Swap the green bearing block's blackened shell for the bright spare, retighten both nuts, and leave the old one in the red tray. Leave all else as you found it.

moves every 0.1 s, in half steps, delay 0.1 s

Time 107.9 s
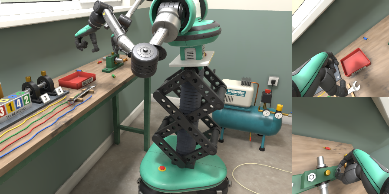C524 R451580616497600506443493582005t514532625i515560626m506544568r490541561l479540555e506495657 L429564524500600500594500465030t516485607i516422608m506456575r490460566l478461560e496553453

R503500502498402499500
R503500502497422501500e564508561
R502500501497460501500
hold
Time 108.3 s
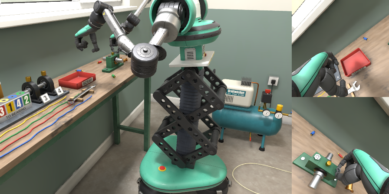C524 R451580616494600503405494529005t514532624i515560626m506544568r490541561l479540555e519492669 L429564524500600500594500465030t516485607i516422608m506456575r490460566l478461560e496553453

hold
R503496499
R502490501
R500486500
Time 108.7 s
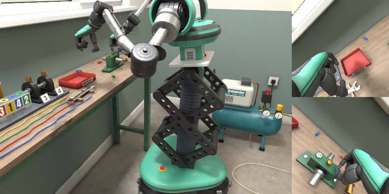C524 R451580616494600502403494525005t514532624i515560626m506544568r490541561l479540555e520493671 L429564524500600500594500465030t516485607i516422608m506456575r490460566l478461560e496553453

R500486500
R501486498
R501488498
R500492500
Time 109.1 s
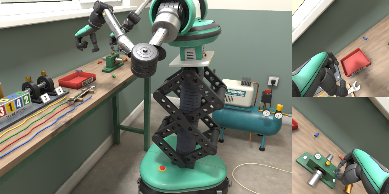C524 R451577616494600501403494525005t514532624i515561626m506544568r490541561l479540555e522492671 L429564524500600500594500465030t516485607i516422608m506456575r490460566l478461560e496553453

hold
hold
hold
R519500506500490500500
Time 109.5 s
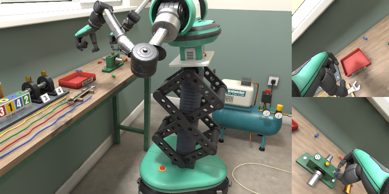C524 R451576616494600501403494525005t514532624i515561626m506544568r490541561l479540555e522491671 L429564524500600500594500465030t516485607i516422608m506456575r490460566l478461560e496553453

R542502512500480500500t502505499e547522540
R572506519500466500500e585550566
R590516523500458500500e616578579
R585542520498464499500e607596562 Le500498500
